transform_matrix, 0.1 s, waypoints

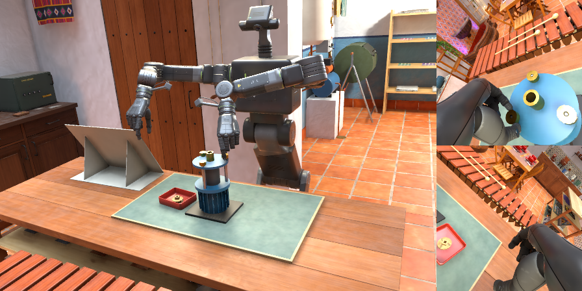R 533 -310 1114, 0 0 -100, 99 15 0, 40, tips 15 9 125, 15 84 126, 6 43 74, -10 40 66, -22 39 59. L 538 47 1069, 0 -1 -100, -90 -43 0, 14, tips 16 -27 124, 15 -67 125, 7 -44 66, -9 -41 59, -21 -40 53. Base. Camera 1573 611 1519, -82 -47 -33, -47 88 -7
right matrix: -0.152 0.988 -0.001 0.533 0.988 0.152 0.003 -0.310 0.003 0.000 -1.000 1.114; gripper: 0.040; thumb: 0.015 0.009 0.125; index: 0.015 0.084 0.126; middle: 0.006 0.043 0.074; ring: -0.010 0.040 0.066; little: -0.022 0.039 0.059
left matrix: 0.427 -0.904 0.000 0.538 -0.904 -0.427 -0.011 0.047 0.010 0.005 -1.000 1.069; gripper: 0.014; thumb: 0.016 -0.027 0.124; index: 0.015 -0.067 0.125; middle: 0.007 -0.044 0.066; ring: -0.009 -0.041 0.059; little: -0.021 -0.040 0.053
base: 0.000 0.000 0.000

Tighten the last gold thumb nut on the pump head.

right matrix: -0.139 0.990 0.004 0.534 0.990 0.139 0.000 -0.309 -0.001 0.004 -1.000 1.114; gripper: 0.039; thumb: 0.015 0.009 0.124; index: 0.015 0.085 0.126; ring: -0.010 0.039 0.065; little: -0.021 0.040 0.059
left matrix: 0.920 -0.391 0.001 0.538 -0.391 -0.920 0.002 0.047 0.001 -0.002 -1.000 1.070; gripper: 0.015; thumb: 0.015 -0.027 0.124; index: 0.015 -0.066 0.125; middle: 0.007 -0.044 0.074; ring: -0.010 -0.040 0.065; little: -0.021 -0.039 0.059
